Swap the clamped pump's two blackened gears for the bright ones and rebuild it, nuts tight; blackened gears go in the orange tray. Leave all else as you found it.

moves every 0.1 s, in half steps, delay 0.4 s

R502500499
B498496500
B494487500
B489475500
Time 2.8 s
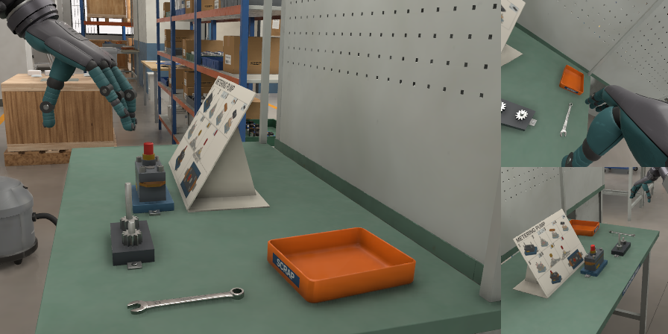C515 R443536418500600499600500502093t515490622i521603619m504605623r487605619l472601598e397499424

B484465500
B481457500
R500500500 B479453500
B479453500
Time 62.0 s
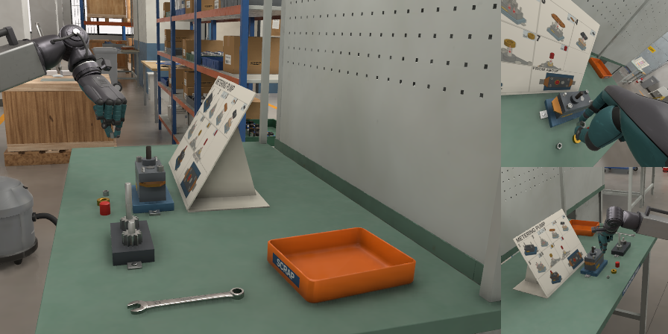C515 R418564536501600500582499443000t515535622i517558622m507533570r492529564l483531557e377522530

R501586497
R502562499
R502540499
R503520498
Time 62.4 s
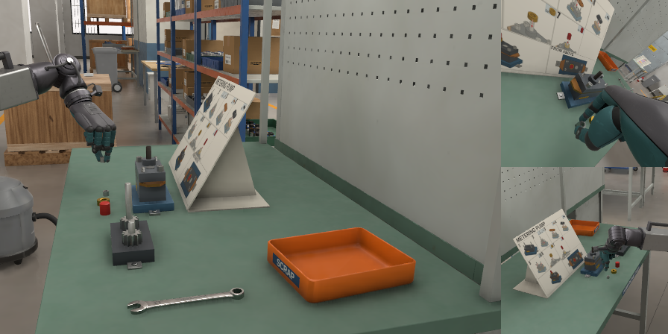C515 R411580541501600500582499443000t516535622i517558622m507533570r492529564l483531557e371538534

hold
hold
R502500499t501507498i500495499r500500499
Rt501500500i500501500r500500499
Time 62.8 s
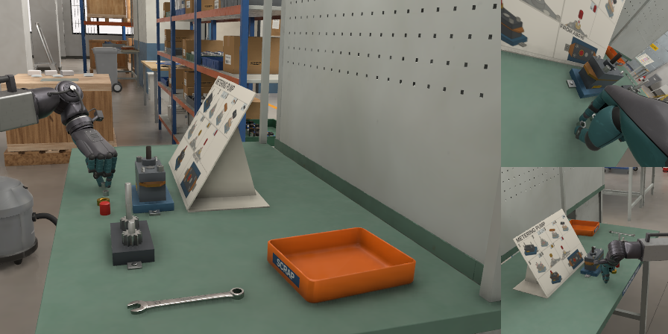C515 R411598541501600500582500443000t516535622i517558622m507533570r492529564l483531557e371550534

Rt500499500r499500500
Rr499500500
Rt500498500i500499500r500500499
Rt500498500i500501500r500500499
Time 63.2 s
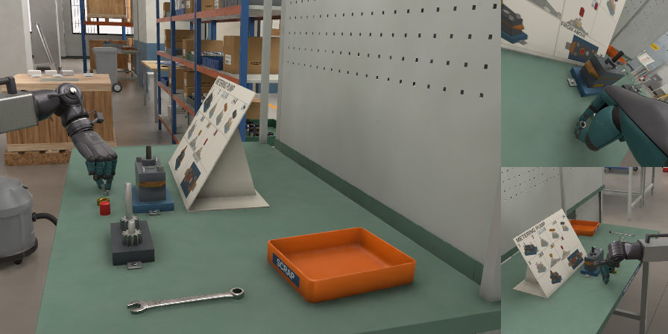C515 R411598541500600500582500443000t515535622i517558622m507533570r492529564l483531557e371551533

Rt500494500i499505501m500500501r500500501l500500501
R503496498t500491500i499509501m500501508r500501505l500500502
R503478498500498500500t500491500i499507501m500502509r500501506l500500509
R501456497500494500500t500496500i499503500m500501506l500500506
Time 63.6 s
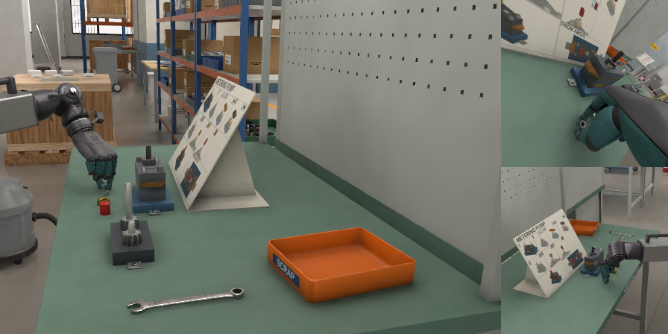C515 R411598541500600500582500443000t515534622i517560622m507533570r492529565l483531557e371551534

R501428497500476500500t500501500m500501507r499502508l500501508
R502406499500456500500t500503500m500501506r499502507
R505396497500440500500m500501506l500502504
R510398493500430500500l500501502
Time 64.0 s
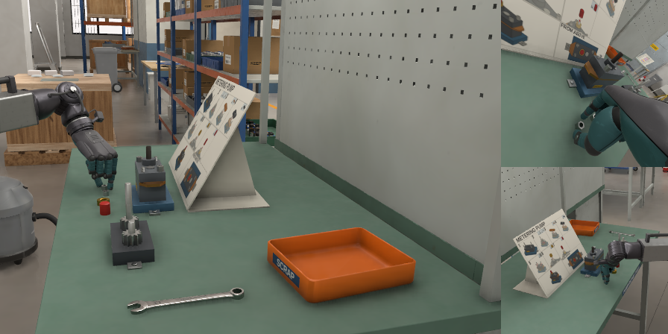C515 R411597541500600500583500444009t515526622i516567623m507534576r492529568l483531559e371549533

R531410482500422500500m499501503r500500501l500501504
R555430471501418502500l500500503
R575458457503416501500l500500502
R587482447502418499500l500500501
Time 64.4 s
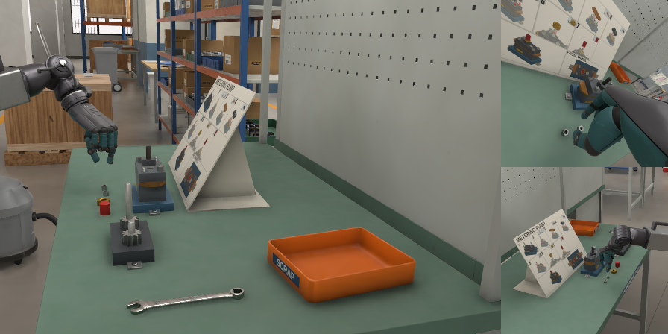C515 R411578541500600500595500469009t515527622i515567623m507535584r491531577l482532567e368534527

R590494437502418499500
R593500434502418499500
R594502428504422499500
R590508426503430501500
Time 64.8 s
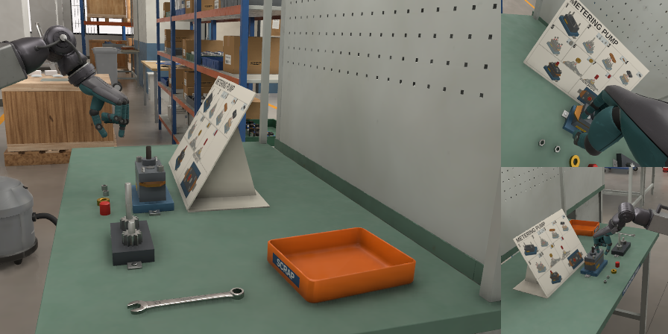C515 R421564536500600499596501527009t515528622i515567623m506536587r491531578l482532570e378522509

R573528437502442499500
R554548452502456499500
R529548471500476500500
R511542488
